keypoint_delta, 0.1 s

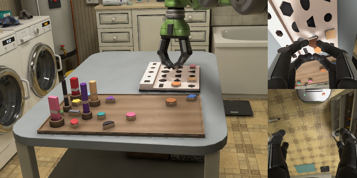R 554 274 769, 0 100 0, -94 0 34, 126, tips 18 -74 147, 18 74 147, -18 74 147, -18 -74 147. L 115 328 1033, -6 99 -12, 88 0 -47, 16, tips 18 16 146, 18 -16 147, -18 -8 144, -18 8 144. Base. Camera 401, -2 37 93, 100 5 0

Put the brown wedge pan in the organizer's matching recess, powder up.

R500500500500500500500500500 L509514526496500511519500488t500495498i500509497m500500500r500500500 B500500500
